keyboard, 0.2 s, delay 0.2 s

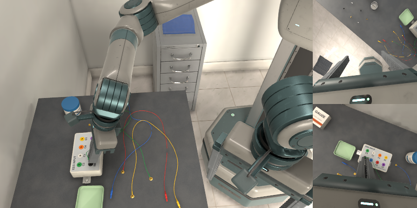R -184 713 374, -33 94 -10, -29 0 96, 4. L 170 516 194, 0 100 0, -80 0 60, 128. Camera 784, 0 78 63, 100 0 0

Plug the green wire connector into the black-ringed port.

R> f4 x4
